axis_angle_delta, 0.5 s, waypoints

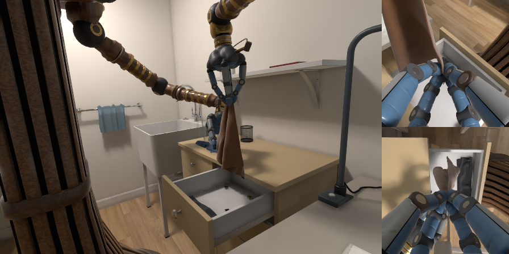R 463 -253 460, 2 -12 -99, -70 71 -10, 1, tips 0 -8 180, 11 3 183, 0 12 181, -11 -1 183. L 467 -154 273, -61 -58 -54, -74 20 64, 1, tips 0 8 182, 14 -5 181, 1 -13 181, -10 -2 183. Base. Camera 0 -781 494, 48 86 -18, 86 -50 -7

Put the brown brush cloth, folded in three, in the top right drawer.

right position: 0.9 -1.0 -6.1; rotation: 0.58 -0.81 0.09 5.0; gripper: 0.0; thumb: 0.0 1.6 -0.9; index: -2.7 -0.3 -1.6; middle: 0.0 -2.4 -1.5; ring: 2.7 0.1 -1.6
left position: 0.7 7.0 1.6; rotation: 0.67 -0.45 0.58 34.2; gripper: 0.0; thumb: 0.0 -1.9 -1.1; index: -2.4 0.5 -1.4; middle: -0.2 2.2 -1.4; ring: 2.6 0.1 -1.6
